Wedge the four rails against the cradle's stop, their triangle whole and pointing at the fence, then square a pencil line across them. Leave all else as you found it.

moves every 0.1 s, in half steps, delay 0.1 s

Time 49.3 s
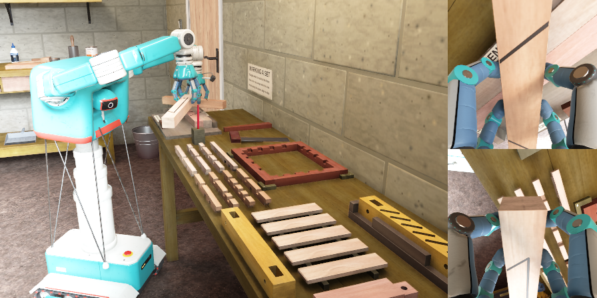C518 R467574636504600499560497420051t500468622i532500622m500533622r468500622e408539594 L468597738500600501533501406051t500532622i532500622m500468622r468500622e444544806

Ri461496479m501460474r540497473 L434506471500574500500
Ri461496479m501460474r540497473 L439508473500564500500
Ri461496479m501460474r540497472 L447508476501552502500
Ri461496479m501460474r540497472 L459508482501536502500
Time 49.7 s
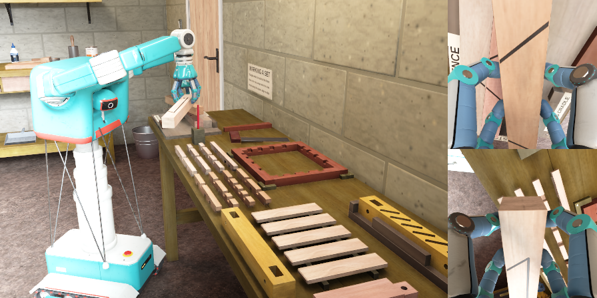C518 R467573636504600499560497420051t500468622i532500622m500533622r468500622e409539594 L453599731500600501471501404051t500532622i532500622m500468622r468500622e446545803

Ri461496479m501460474r540497473 L470506487500522500500
Ri461496479m501460474r540497473 L484500494498510501500
Ri461496479m501460474r540497473
Ri461496479m501460474r540497472
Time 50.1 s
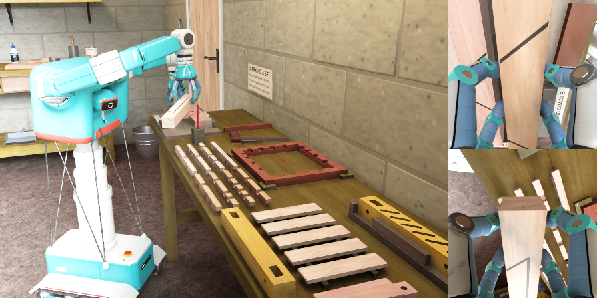C518 R467573636504600500560497420051t500468622i532500622m500533622r468500622e408539594 L446601728500600501453501412051t500532622i532500622m500468622r468500622e448546800

Ri461496479m501460474r540497472
Ri461496479m501460474r540497472 L498496501
Ri461496479m501460474r540497473 L498506501
Ri461496479m501460474r540497473 L496518502
